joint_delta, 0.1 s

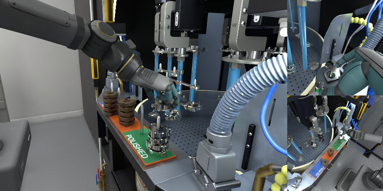R joints 97 45 92 117 88 -40 -70, 524 -170 1012, 47 28 -84, 53 -85 1, 32, tips 12 8 105, 13 67 105, 5 38 53. Torso joints 524. Base. Camera 283 -549 1163, 41 86 -29, 90 -43 1

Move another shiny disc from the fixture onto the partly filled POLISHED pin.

R546481519542486497548485t502521497i502481496m500500501
